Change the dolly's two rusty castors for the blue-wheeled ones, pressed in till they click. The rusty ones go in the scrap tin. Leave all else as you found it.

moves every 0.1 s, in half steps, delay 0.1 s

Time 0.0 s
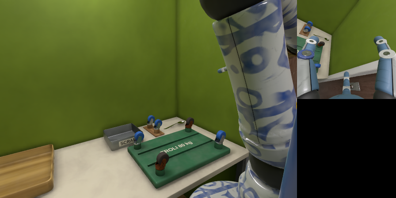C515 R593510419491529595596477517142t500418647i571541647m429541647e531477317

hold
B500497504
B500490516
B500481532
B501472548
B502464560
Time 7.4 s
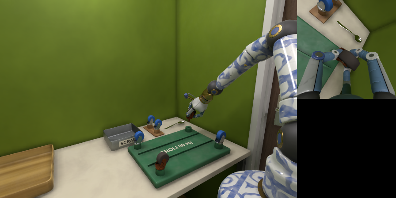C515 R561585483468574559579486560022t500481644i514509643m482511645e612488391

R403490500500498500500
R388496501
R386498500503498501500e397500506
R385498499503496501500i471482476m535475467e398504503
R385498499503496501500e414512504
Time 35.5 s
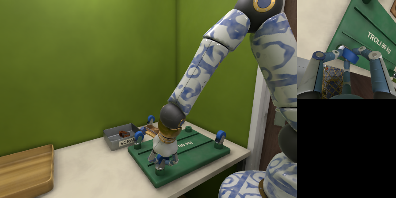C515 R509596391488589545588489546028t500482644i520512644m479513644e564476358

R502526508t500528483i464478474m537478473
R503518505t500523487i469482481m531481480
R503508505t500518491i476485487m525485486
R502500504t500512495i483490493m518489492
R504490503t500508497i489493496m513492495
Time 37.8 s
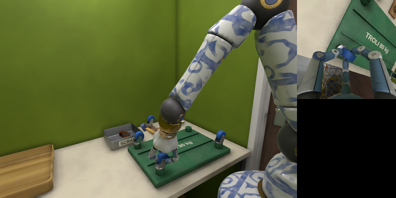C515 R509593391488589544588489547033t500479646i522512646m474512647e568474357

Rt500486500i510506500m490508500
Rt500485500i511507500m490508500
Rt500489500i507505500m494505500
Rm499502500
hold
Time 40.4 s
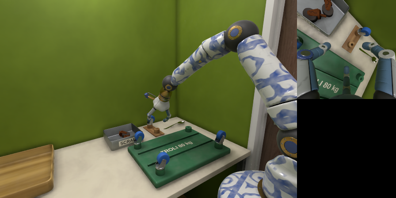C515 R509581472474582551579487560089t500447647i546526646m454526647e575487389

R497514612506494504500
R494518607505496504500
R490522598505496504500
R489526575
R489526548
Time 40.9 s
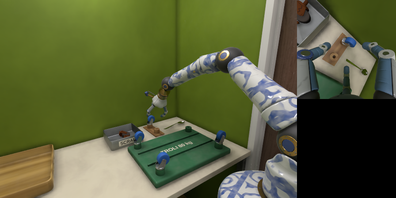C515 R507585500469579553576487563089t500447647i546526646m454526647e578505408

R491516522
hold
hold
hold
hold
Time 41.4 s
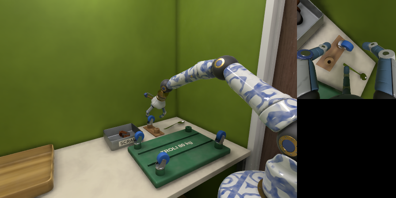C515 R506587504469579553576487563089t500447647i546526646m454526647e576513412

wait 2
R492524515t500506500i495497500m505497500
R484548531500502500500t500511500i490494500m509494500e470552520
R481560537t500512500i489494500m510494500
R483548533t500512500i489494500m510494500
R490532523t500512500i490494500m511494500
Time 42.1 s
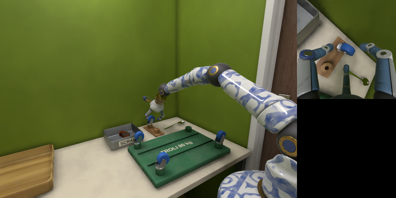C515 R503595509470579553577487563072t500457647i538522646m461522647e572521415

R491520514t500512500i490494500m511494500
R496508506t500512500i490494500m511494500
Rt500512500i490494500m511494500
Rt500512500i490494500m511494500
Rt500509500i495497500m502499499
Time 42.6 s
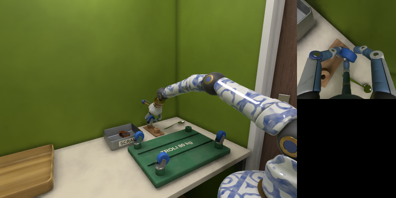C515 R502600512469579553577487563038t500475647i524514647m475514647e569529417

R500498500t500505497i492496496m509495495
R500484500t500510494i485492492m516490491
R500468500t500513492i481489489m522486488
R502452499m521487489
R508446498i483492492
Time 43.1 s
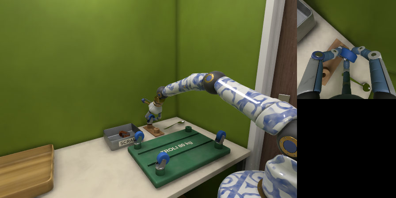C515 R502597512470579553577487563033t500478646i521512646m477514647e569527417

R529444490500504500500i485493493
R552450478500508500500
R577462470500512500500
R587474464500514500500e545416461
R593484461500516500500
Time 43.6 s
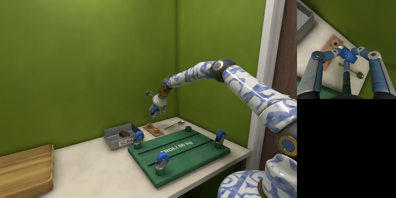C515 R511585509472578555580487559031t500478646i519510645m477514647e577513413

R594488460499518498500
R595494462497518499500i486495494m520486489
R595496462497518499500
R589500463499516498500
R581502465499512498500
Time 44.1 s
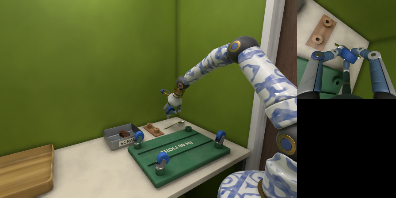C515 R536582500480579559588487546031t500478646i519511645m477513647e587495401

R561506475500508500500
R544508484
R520508492
R507504496497500499500
hold
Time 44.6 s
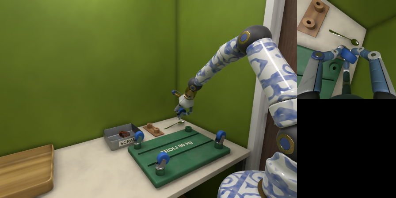C515 R550584494484578560590487541031t500478646i519511645m477513647e590490396

hold
hold
hold
hold
R511498486496500497500t499512494i486496494
R523500470491500496500
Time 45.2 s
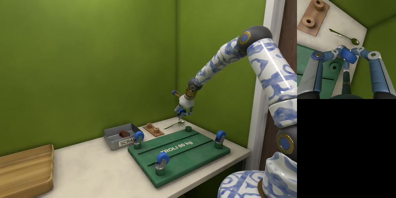C515 R551584494484579559590487541031t500478646i519511645m477513647e591490396

R534502458484500495500e528488485
R539506453479500495500
R534510458479500495500
R527514466485500497500t499512495i487495495
R517520480492500497500
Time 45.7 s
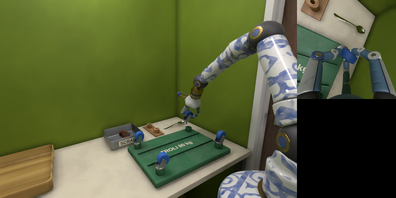C515 R560586483489587548590489542031t500479645i519512645m476513647e598487393

R505522493
R502524499497500499500
R500524500
R500524500
R499524498
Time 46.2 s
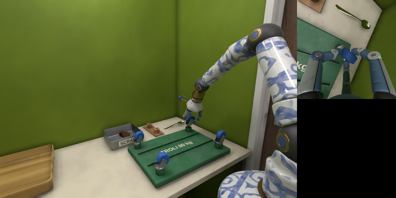C515 R561592482490589545590489543031t500478645i519511645m476513647e599489395

R500516500t499512495i488496495
R500506500
hold
hold
R500508500t499516492i484493492m527483483
R500516500t499527485i470485481m539476469
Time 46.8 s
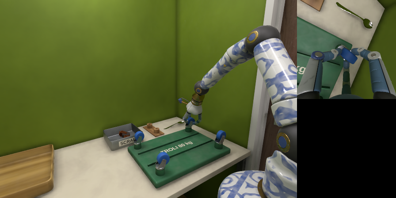C515 R561595482490589545590489543031t500478645i519511645m477513647e598490396

R499524503t499533478i463480471m545473458
R499534503t499533478
R500540504i461477466m543475463
R500548504m543475464
R500548504i461477467
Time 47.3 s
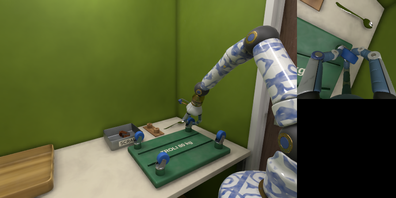C515 R561596482490588546590488542029t500480644i519511644m478513645e596490397

R501548506
R501548506
hold
R501546506t500529482i463478471m541475468
R500536504t500524486i468481478m535478475
R502524504t500519491i474484485m529481483
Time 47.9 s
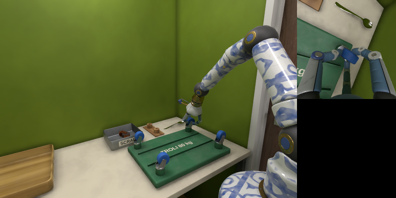C515 R561596482490588547590488541029t500481644i519512644m478514645e595491397

R501512502t500513495i481488491m523485489
R501500502t500507498i488493496m515490494
R501488502t500505498i491495497m512492495
R500480500t500505499i493497498m511493496
R500480500t500504498i495498498m510495496
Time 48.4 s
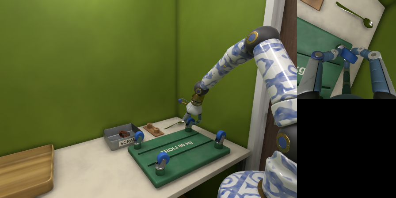C515 R561595482490589545590489542031t500478645i519511645m477513646e598490396

Rt500504499i497499499m510496497
Rt500502499m510499497
Rm508500498
Rt500499500m508501498
Ri497499498
Rm507501498
Ri498500499m506499498
hold
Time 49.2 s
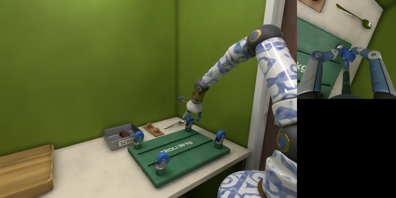C515 R561593482490589545590489543030t500479645i521511645m478512646e599490395

Rm504498499
hold
Rt500496501i501502500m500501500
Rt500488502i508506501m493505501
Rt500483502i512508501m488507501
Rt500486501i511507501m488507501
Rm492504500
Rm497502500
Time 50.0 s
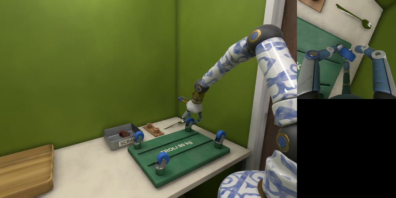C515 R561593482490589545590489543055t500464647i530517646m469518647e599490395

hold
hold
hold
R501480493
R503458485
R504434478e507466456
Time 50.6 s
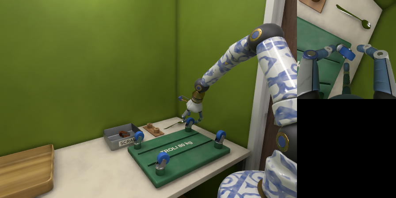C515 R561590481490589545590489543062t500461647i533519647m466519647e599489395

R506420477
R503410480
R504408482e521474453
R503408487e526482459
R503412492e524486468
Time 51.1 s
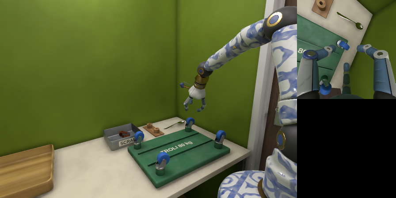C515 R562569475490589545590489543062t500461647i533519647m466519647e602480382

R502426495e520492478
R501446497e518496486
R500472500e511500495
R500490500e504500498
Re502500499
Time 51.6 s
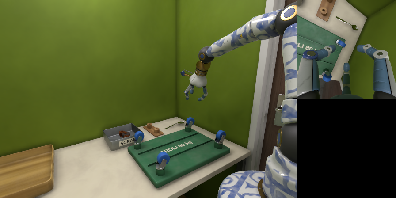C515 R563555474489589545590489543062t500461647i533519647m466519647e607478377

hold
hold
hold
hold
hold
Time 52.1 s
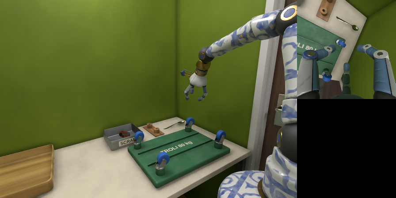C515 R563555474489589545590489543062t500461647i533519647m466519647e607478377

hold
hold
hold
hold
hold
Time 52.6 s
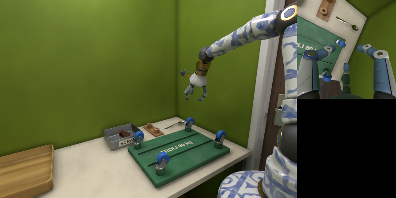C515 R563555474489589545590489543062t500461647i533519647m466519647e607478377

done
